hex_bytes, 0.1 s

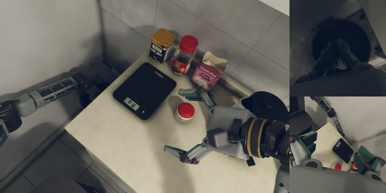R 113 411 162, -65 65 40, 24 -32 92, 112. L -197 1193 659, 28 93 23, 65 -1 -76, 11. Camera 1607, 9 88 47, 100 -10 0

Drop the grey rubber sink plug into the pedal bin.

8008008008008008000027CA7F4873800800800F06
